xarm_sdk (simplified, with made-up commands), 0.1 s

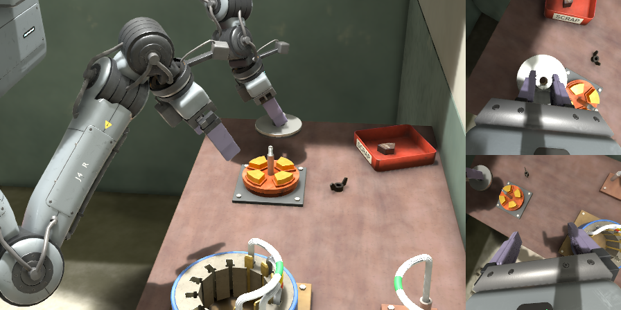R 394 38 247, 39 31 -87, 61 -79 -1, 94. L 467 406 107, 45 15 -88, 32 -95 0, 31. Base. Camera 579 -861 740, -15 85 -50, 99 15 -3
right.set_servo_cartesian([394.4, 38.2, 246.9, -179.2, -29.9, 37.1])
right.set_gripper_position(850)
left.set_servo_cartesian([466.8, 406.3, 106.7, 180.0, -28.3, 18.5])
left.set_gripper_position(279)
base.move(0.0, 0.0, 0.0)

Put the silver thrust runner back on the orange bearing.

right.set_servo_cartesian([394.6, 38.3, 246.9, -179.3, -29.8, 37.1])
left.set_servo_cartesian([466.1, 380.4, 142.0, 180.0, -28.3, 14.5])
left.set_gripper_position(1)
base.move(0.0, 0.1, 0.0)
